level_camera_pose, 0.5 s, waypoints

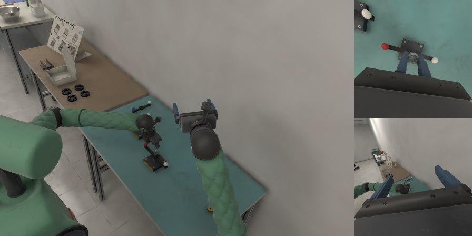R 97 578 760, -13 7 99, 98 -11 14, 110. L -38 1089 1054, 25 94 24, 69 0 -72, 25. Base. Camera 2125, 5 64 76, 100 -7 0
R524644440487507599598489514110 L491772513525594524569500428025 B500500500

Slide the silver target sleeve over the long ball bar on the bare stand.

L491776513525594523569500428000
